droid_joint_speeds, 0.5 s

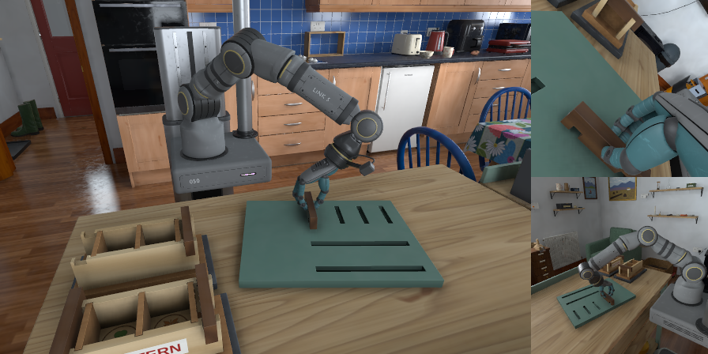R joints -22 50 27 76 -36 94 162, 421 208 48, -1 0 -100, -28 -96 0, 11, tips 13 28 104, 17 52 105, 3 53 105. Torso joints 522. Base. Camera 1011 -69 444, -86 24 -45, 27 96 0

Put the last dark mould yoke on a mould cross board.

[0.11, -0.17, 0.07, 0.07, -0.01, 0.09, -0.09, 1.00, 0.000, 0.000, 0.000, 0.000, 0.000, 0.000, 0.000, 0.000, 0.000, 0.002, 0.000, 0.000, 0.000]
